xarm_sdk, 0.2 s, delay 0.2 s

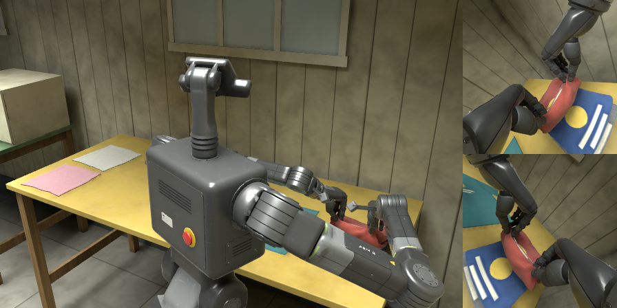R 538 -134 134, 18 16 -97, 72 65 24, 0, tips 18 38 125, 21 53 126, 3 49 127, -13 47 122, -28 49 109. L 510 -23 133, 23 -7 -97, -93 26 -24, 0, tips 13 -37 124, 21 -52 126, 3 -52 127, -13 -47 122, -28 -49 109. Base. Camera -546 -789 905, 57 72 -39, 78 -63 -2
right.set_servo_cartesian([538.3, -134.1, 133.7, 165.9, 0.1, 132.3])
right.set_gripper_position(0)
right.move_thumb(18.3, 37.7, 125.3)
right.move_index(21.4, 53.1, 126.5)
right.move_middle(3.0, 49.3, 126.6)
right.move_ring(-12.5, 46.6, 122.0)
right.move_little(-28.0, 49.1, 109.4)
left.set_servo_cartesian([509.9, -22.9, 133.5, -166.0, -0.1, -105.8])
left.set_gripper_position(1)
left.move_thumb(13.0, -37.2, 124.3)
left.move_index(21.3, -52.3, 126.2)
left.move_middle(3.0, -52.4, 126.6)
left.move_ring(-12.5, -47.1, 121.7)
left.move_little(-27.6, -49.1, 108.8)
base.move(0.0, 0.0, 0.0)

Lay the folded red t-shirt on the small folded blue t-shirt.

right.set_servo_cartesian([513.2, -140.5, 105.5, 166.0, 0.0, 132.3])
right.move_thumb(21.1, 83.0, 98.3)
right.move_index(18.1, 25.2, 112.2)
right.move_middle(5.6, 34.8, 118.1)
right.move_ring(-12.5, 46.5, 121.9)
right.move_little(-27.9, 49.1, 109.4)
left.set_servo_cartesian([483.8, -29.7, 104.6, -166.1, -0.2, -105.8])
left.set_gripper_position(0)
left.move_thumb(21.5, -79.3, 99.4)
left.move_index(18.4, -25.4, 112.3)
left.move_middle(4.8, -37.7, 118.6)
left.move_ring(-12.2, -47.3, 122.0)
left.move_little(-27.8, -49.5, 108.7)
